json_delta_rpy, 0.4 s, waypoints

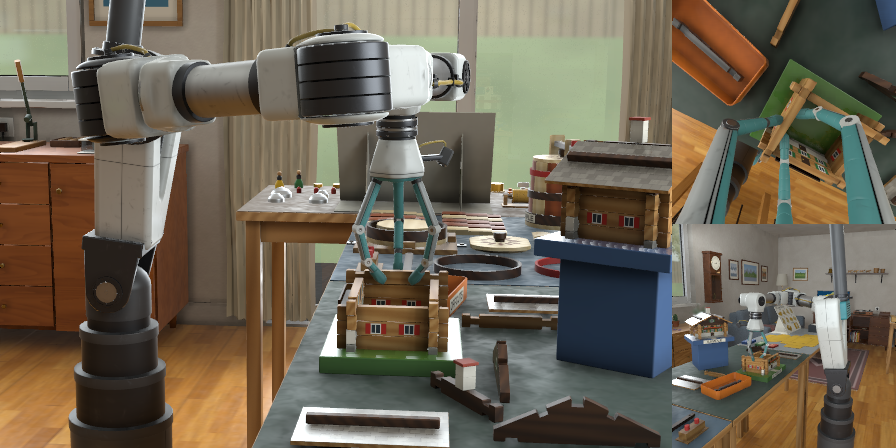R 439 -64 98, 2 4 -100, -4 -100 -4, 26, tips 0 -7 200, 22 13 199, -22 14 199. Base. Camera 432 -1606 425, -5 99 -16, 100 6 1

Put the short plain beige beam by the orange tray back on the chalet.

{"arm": {"position": {"x": 0.0, "y": -0.1, "z": 0.0}, "grip": 0.36, "thumb": {"thumb_x": 0.0, "thumb_y": -12.2, "thumb_z": -0.5}, "index": {"index_x": 17.2, "index_y": 10.2, "index_z": 0.1}, "middle": {"middle_x": -17.8, "middle_y": 9.3, "middle_z": 0.1}}, "base": {"forward": 0.0, "left": 0.1, "turn_left": 0.0}}
